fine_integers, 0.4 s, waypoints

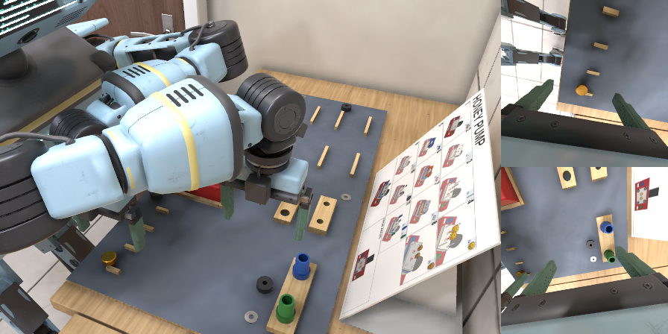R 570 9 154, -1 0 -100, 100 1 -1, 110. L 303 -54 75, 0 1 -100, 100 0 0, 110. Base. Camera 717 -426 626, -29 73 -62, 93 38 1
57015,859,15425,-22077,-22327,105,11000,30323,-5410,7538,-22138,-22200,-47,11000,0,0,0

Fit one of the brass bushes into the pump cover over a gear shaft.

57023,891,15511,-22079,-22330,80,11000,30040,-7260,5432,-22182,-22272,28,11000,7,13,0
